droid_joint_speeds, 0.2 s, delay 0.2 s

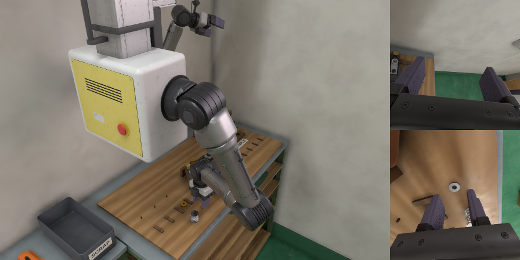R joints 10 27 -69 106 19 -84 76, 236 -86 58, 0 0 -100, -14 -99 0, 41. L joints 59 13 -17 109 34 -90 43, 624 128 691, 82 -42 -39, -20 -85 49, 94. Torso joints 634. Base. Camera -518 -653 972, 68 53 -51, 61 -79 -1

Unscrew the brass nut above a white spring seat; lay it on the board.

[0.09, -0.28, 0.23, 0.18, 0.04, -0.52, 0.61, 0.56, 0.01, 0.00, 0.00, -0.01, 0.00, -0.01, 0.00, 0.00, -0.005, 0.000, 0.000, 0.00]
